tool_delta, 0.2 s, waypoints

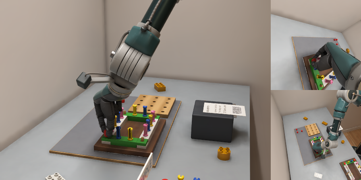R -75 382 797, 1 100 0, -50 1 86, 5, tips 15 32 125, 16 59 126, 7 45 64, -10 42 58, -22 41 52. Base. Camera 443, 0 33 95, 100 0 0

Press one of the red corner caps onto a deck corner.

R500500502500500500495t501509498i501491497m500500500r500500500l501499500 B500500500
